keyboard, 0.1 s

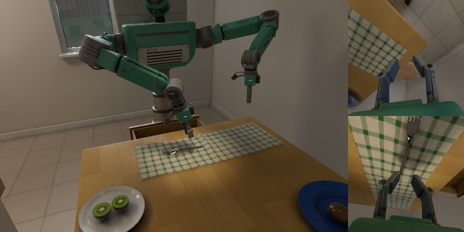R 47 487 827, 26 96 9, -31 0 95, 26. L 377 438 1070, 3 100 -8, 31 7 95, 33. Base. Camera 675, -2 44 90, 100 4 0

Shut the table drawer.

B -14 0 0.0
